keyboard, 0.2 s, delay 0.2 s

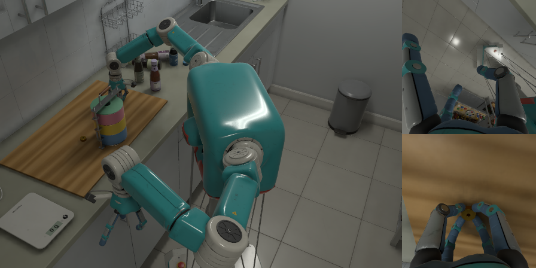R -374 1141 1552, 0 100 0, -85 0 -52, 23, tips 0 -18 124, 17 0 124, 0 18 124, -19 0 124. L -169 867 641, 0 100 0, -80 0 60, 43, tips 0 28 123, 96 0 109, 0 -28 123, -96 0 108. Base. Camera 1167, 1 66 75, 100 -2 0

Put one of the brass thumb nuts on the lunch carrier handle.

R> r1 x18 thumb 0 1 -1 index -2 0 -1 middle 0 -2 -1 ring 2 0 -1
